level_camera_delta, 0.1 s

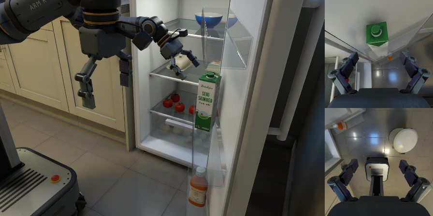R -108 242 474, 0 100 0, -48 0 -88, 106. L 121 359 916, 67 68 -30, -52 13 -85, 106. Camera 1084, 1 49 87, 100 -2 0

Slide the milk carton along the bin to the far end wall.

R500500500500500500500 L511503498489491509500
